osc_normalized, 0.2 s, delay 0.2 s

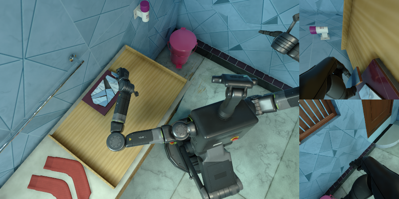R 384 -377 367, 80 -5 -59, -28 -92 -29, 96, tips 15 -12 123, 21 106 124, 4 106 125, -13 107 122, -28 104 102. L 563 459 78, 50 58 -65, -75 66 2, 13, tips 15 -27 124, 15 -65 125, 7 -45 64, -10 -42 57, -22 -41 52. Base. Camera -20 391 1103, 33 -8 -94, -30 -95 -3

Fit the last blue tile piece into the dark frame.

[-0.002, 0.002, 0.001, 0.000, 0.000, 0.000, -1.00, 0.000, 0.000, 0.000, 0.000, 0.000, 0.000, 0.000, 0.000, 0.000, 0.000, 0.000, 0.000, 0.000, 0.000, 0.000, -0.019, 0.111, -0.001, -0.017, 0.043, -0.214, 1.00, 0.006, -0.020, -0.007, 0.006, 0.018, -0.012, 0.000, 0.000, 0.000, 0.000, 0.000, 0.000, 0.000, 0.000, 0.000, 0.000, 0.000, 0.000]
